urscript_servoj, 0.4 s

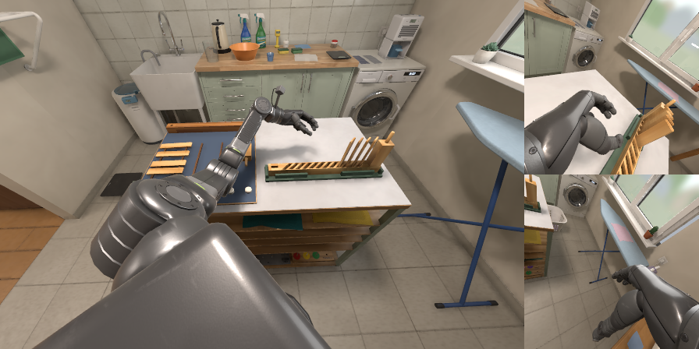R joints 3 81 46 119 89 -103 23, 317 -439 1193, 0 0 -100, 100 0 0, 96, tips 15 -12 123, 21 106 124, 4 106 125, -13 107 122, -28 104 102. L joints 36 35 9 67 79 -70 20, 598 374 999, 20 -88 -44, -96 -26 8, 39, tips 15 -20 124, 23 -74 125, 7 -74 126, -10 -40 66, -22 -40 59. Torso joints 323. Base. Head 48 48. Camera 54 58 1412, 43 50 -75, 74 -67 -2
servoj([0.0554, 1.4063, 0.8114, 2.0765, 1.5465, -1.8045, 0.3954]) # right
rq_move(0) # right
set_thumb([0.015, -0.012, 0.123]) # right
set_index([0.021, 0.106, 0.124]) # right
set_middle([0.004, 0.106, 0.125]) # right
set_ring([-0.013, 0.107, 0.122]) # right
set_little([-0.028, 0.104, 0.102]) # right
servoj([0.6366, 0.6088, 0.1511, 1.1716, 1.3704, -1.2277, 0.3511]) # left
rq_move(151) # left
set_thumb([0.015, -0.020, 0.124]) # left
set_index([0.023, -0.074, 0.125]) # left
set_middle([0.007, -0.074, 0.126]) # left
set_ring([-0.010, -0.040, 0.066]) # left
set_little([-0.022, -0.040, 0.059]) # left
set_torso([0.323])
set_base([0.000, 0.000, 0.0000])
set_head([0.8362, 0.8365])

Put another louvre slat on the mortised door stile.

servoj([0.4426, 0.8180, 0.2125, 1.4006, 1.2629, -1.2935, 0.5041]) # left
set_base([0.000, 0.000, -0.0001])
set_head([0.8351, 0.8369])
